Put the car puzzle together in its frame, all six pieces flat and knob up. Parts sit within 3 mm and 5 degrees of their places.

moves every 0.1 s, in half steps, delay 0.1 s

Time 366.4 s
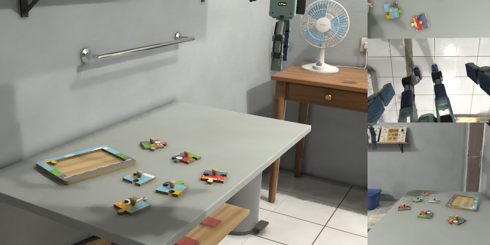C517 R562557558500600499528501596138e624443514

hold
B503501498
B512504492
B525507485
B537510478
B547512472
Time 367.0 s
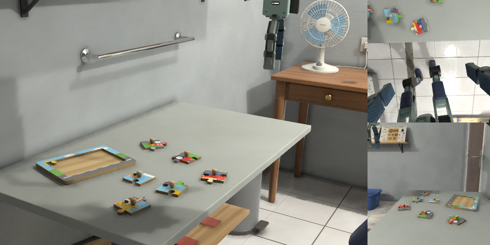C517 R556557560499600500531501595138e619443515

B554514467
B559516464
B560516464
B559515464
B557514465
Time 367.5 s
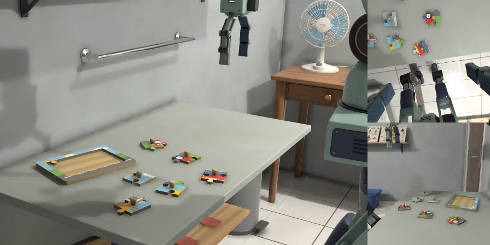C517 R532557573500600499543501590138e590443520

B551513469
B542512475
B532509480
B520506487
B509502494
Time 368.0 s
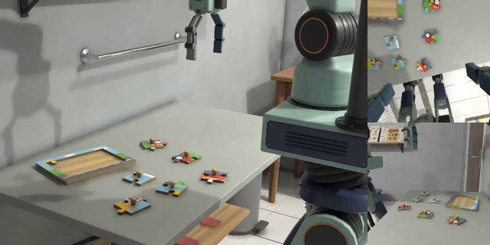C517 R515557586500600499552501586138e565443527

hold
hold
hold
hold
hold
R497512493500490500493
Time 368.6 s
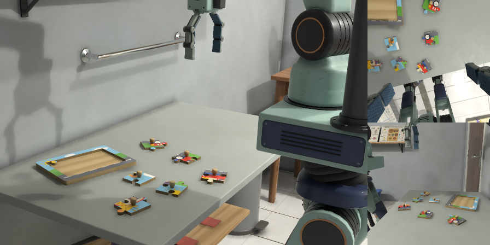C517 R515557587500600499552501585138e564443528

R491526484501480502473
R484548470502464504500
R479566457502448504461
R476578450502438504500
R472584447501432506465
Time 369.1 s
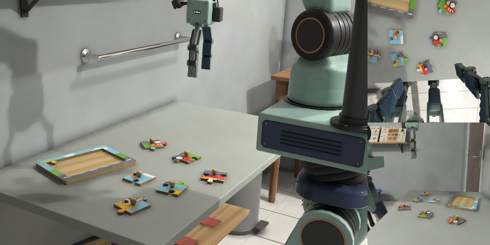C517 R512567580498600500527501596100e561443530

R472586447501432506500
R474586446499432507461
R473586444499432507500
R474586446498432505481
R472584447496434506500
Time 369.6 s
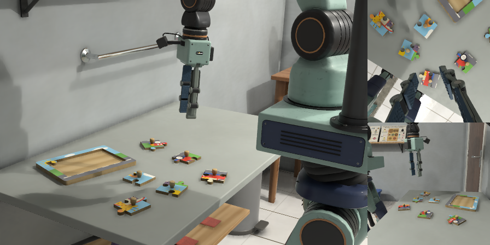C517 R505591565493600497463500593042e551448540

R474586446496434506500
R475582448496436506500
R476572451495442504500
R483552466497458503500
R489534481499474503500
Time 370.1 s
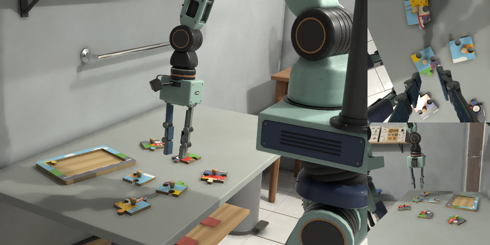C517 R498613551494599489416501555036e535462555

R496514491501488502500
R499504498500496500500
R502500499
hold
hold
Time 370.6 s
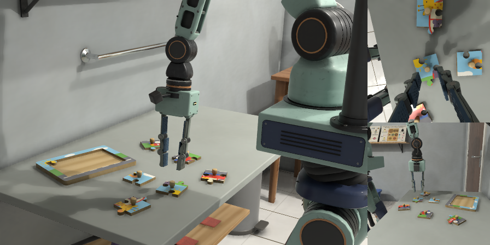C517 R497618548494599487410500544036e531466557

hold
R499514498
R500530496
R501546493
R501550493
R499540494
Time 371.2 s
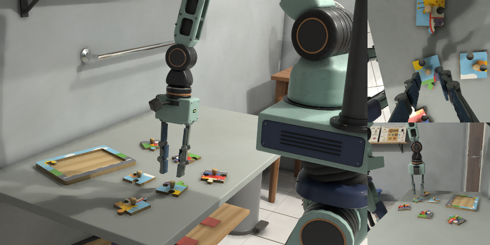C517 R497624547494599487410501544036e526470558

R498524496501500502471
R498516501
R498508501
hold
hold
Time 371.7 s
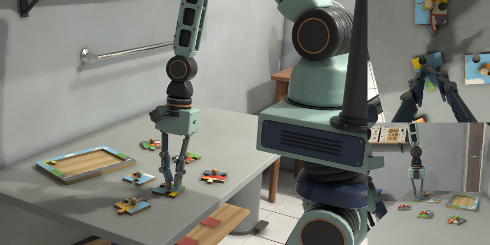C517 R496629546493599487410499544018e522474559

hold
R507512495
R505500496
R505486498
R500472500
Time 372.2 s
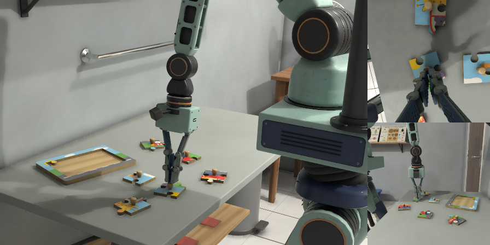C517 R497627546493599487410500544004e523473559

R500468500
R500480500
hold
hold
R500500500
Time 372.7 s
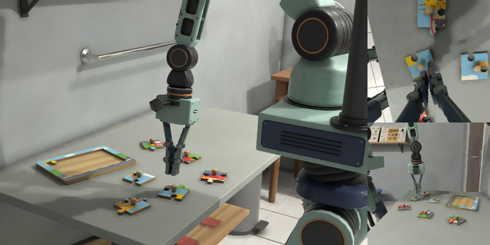C517 R497622546494599488410500544004e527469557

R501498497500500500516
R503492492
R505484482500500500530
R508482479
R507484482
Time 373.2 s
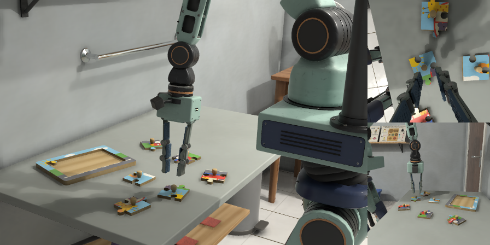C517 R498620544493599488410500544036e528467555

R503490488
hold
hold
hold
R499514498
R498530496
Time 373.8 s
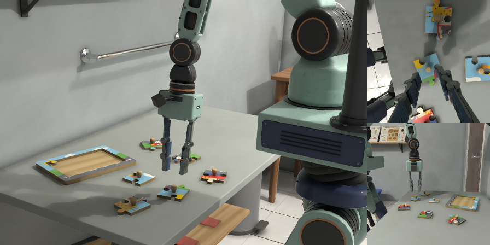C517 R498618542494599488410500544036e529465553

R499546494
R498550495
R498540496
R499524498500500500471
hold
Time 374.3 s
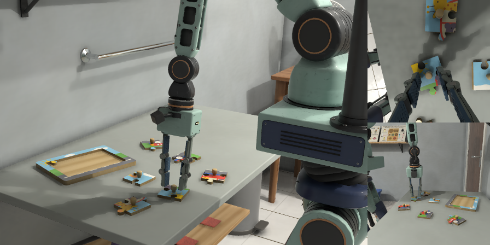C517 R498629540494599487410500544036e520473555

hold
hold
hold
hold
R500498500
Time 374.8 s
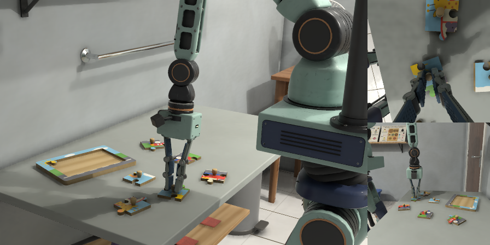C517 R498630540494599487410500544014e519474555

R500484500
R500472500
R502466499
R501468497
R499480498
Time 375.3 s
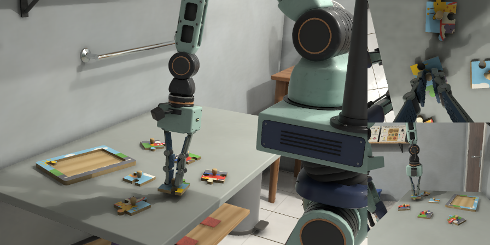C517 R498625540494599487410500544014e523470554

hold
hold
hold
R489494505500508500500
R475486513500520500500
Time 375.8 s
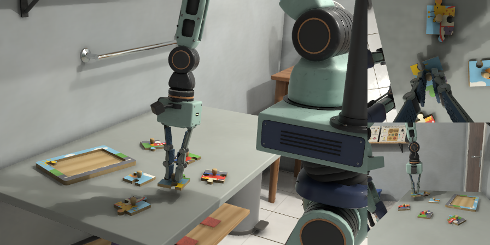C517 R498622540494599487410500544014e525468553

R451478524500536500500
R429476533500550500500
R414484543500560500500
R408494545501566502500
R405498547501568502500
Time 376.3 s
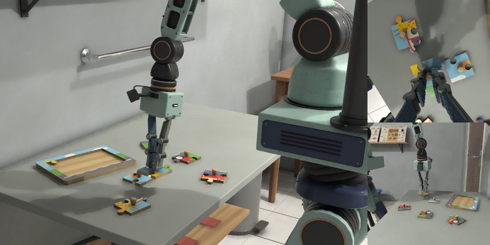C517 R483617547490599490433501574014e524467551

R407500546503568501500
R405500548503568501500
R407498546501568502500e447534454
R407498546501568502500e444540453
R407498546503568501500e446548456
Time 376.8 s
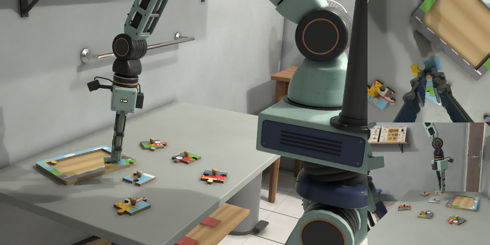C517 R457617560487599498493501600014e511475542

R405500547503568501500e446556458
R407500546503568501500
R405500547503568503500
R408502545502566504500
R421516539502558504500
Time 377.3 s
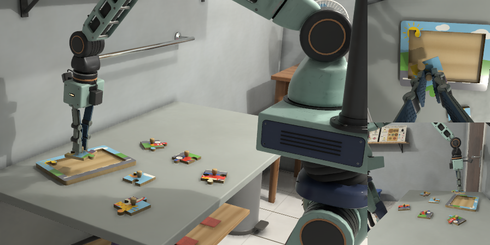C517 R430617572490599507555500584014e496492531

R439530529502544504500
R465536515502524504500
R488532507501510502500
R499518503
hold
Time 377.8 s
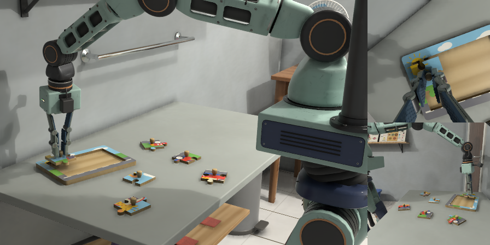C517 R417624579492599511580500560014e489513532

hold
hold
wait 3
R500506504
R501510506500498500500
R500510504
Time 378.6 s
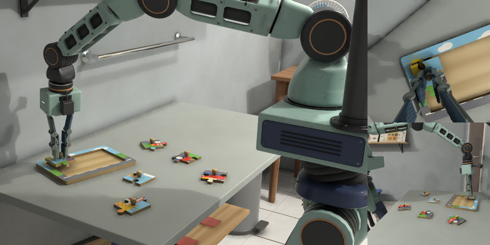C517 R417625579492599511580500560014e489513532

hold
R500506500
R501510502
R501512502
R500512500
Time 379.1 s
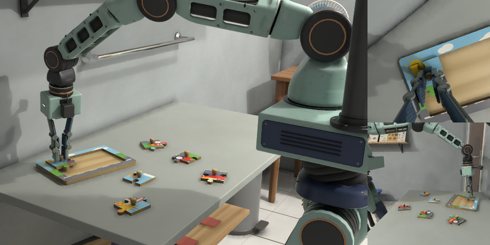C517 R417628579492599511579500561014e489515533

R499508498
hold
hold
R500502500500500500522
hold
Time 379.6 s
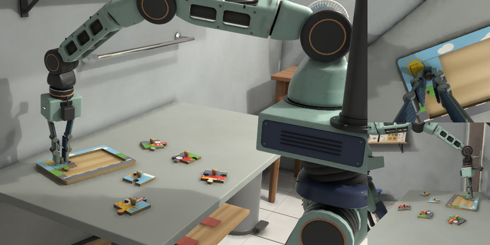C517 R417629580492599511579500561014e489516533

hold
hold
hold
hold
R500492500
R501478497
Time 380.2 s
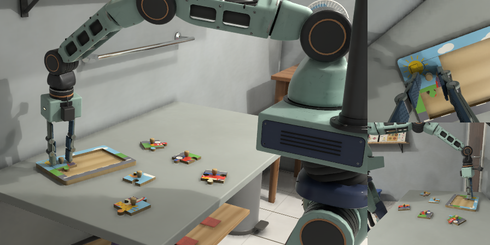C517 R417629580492599511579500561036e489516533

R513466485499502498500
R533460466497506497500
R551466447494510496500
R567484433491514495500
R572500426490516493500
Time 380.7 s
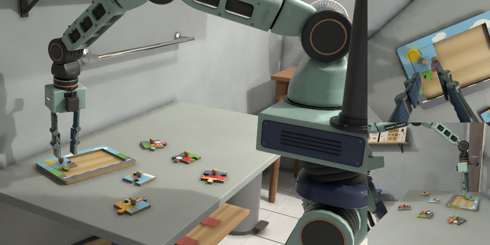C517 R424621573493599509582500557036e491503528

R573504424490516493500
R573502424490516493500
R573502424490516493500
R573502424489516494500e519460468
R575502423489516494500e520462471
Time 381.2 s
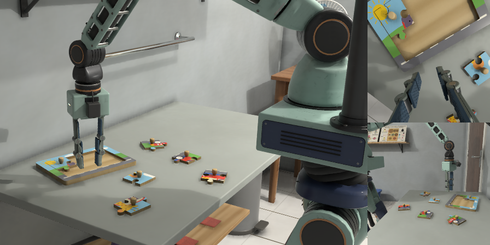C517 R444621552499600501590501544036e496488519

R575502423489516494500
R573502424489514494500
R571502427489514494500
R568502431489514496500
R556502443492512497500
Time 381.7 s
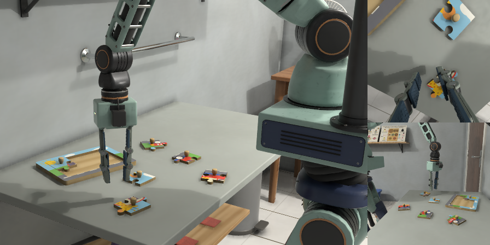C517 R465622531502600491595501531036e503477513

R538500461494508496500
R521500478495504498500
R508502492497502499500
hold
R500500500
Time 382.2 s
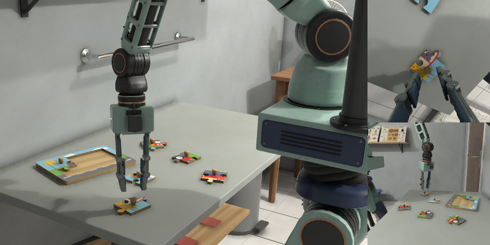C517 R474622522503599487597501524036e506474513

hold
R500504500
R499514498
R500526496
R500534496
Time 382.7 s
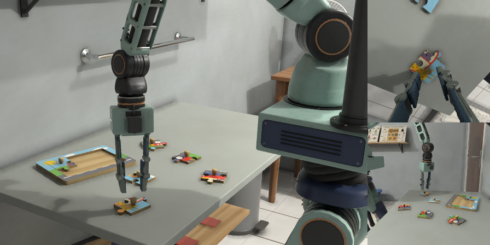C517 R474623522503599486597500524036e505475513

R500532496
R501522497
R501510497500500500472
hold
hold
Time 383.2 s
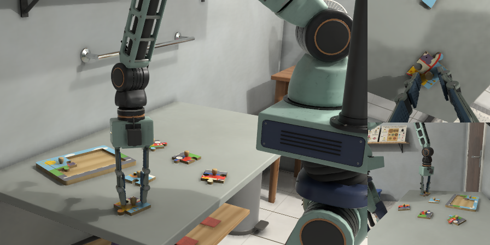C517 R474630521503599486597500524035e501479515

hold
hold
hold
R500492500
R500478500
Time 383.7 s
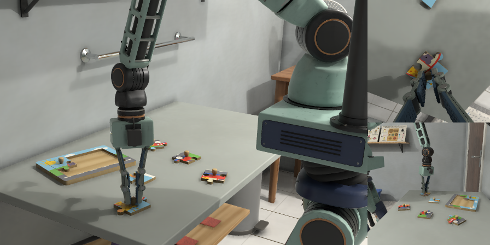C517 R474630521503599486597500524013e501479515

R500468500
R500464500
R500474500
R500488500
hold
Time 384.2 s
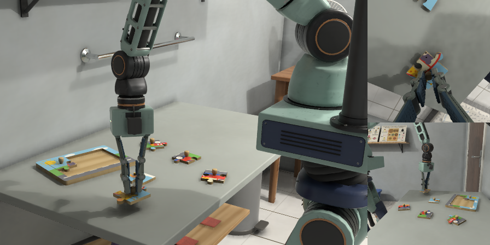C517 R474623521503599486597500524013e505474513

hold
R494496507500490500500
R488490518500478500500
R480486533500460500500
R472484545500444500500
